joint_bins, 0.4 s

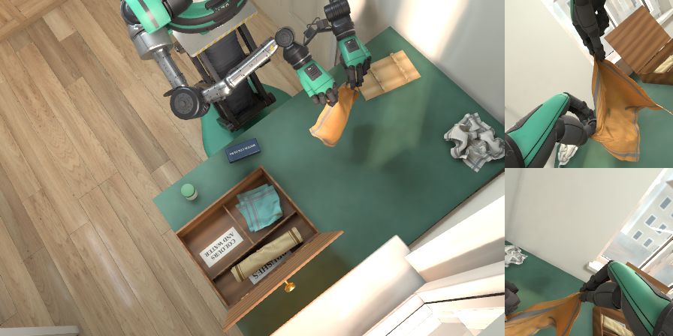R joints 68 11 -62 102 13 -93 70, 541 65 1134, 35 10 -93, 93 -7 35, 0, tips 16 41 126, 25 49 126, 7 47 125, -10 43 56, -22 42 51. L joints 7 41 -9 129 28 -56 18, 500 193 1037, 43 -12 -90, -86 26 -44, 0, tips 20 -45 122, 24 -59 125, 6 -54 124, -10 -43 56, -22 -42 51. Torso joints 334. Base. Camera 951 -352 2203, -34 11 -93, 59 80 -12

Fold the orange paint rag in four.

144 111 110 116 108 104 139 1 128 128 128 128 128 128 128 128 128 128 128 128 128 128 128 119 121 119 133 114 137 128 0 128 128 128 128 128 128 128 128 128 128 128 128 128 128 128 128 128 128 128
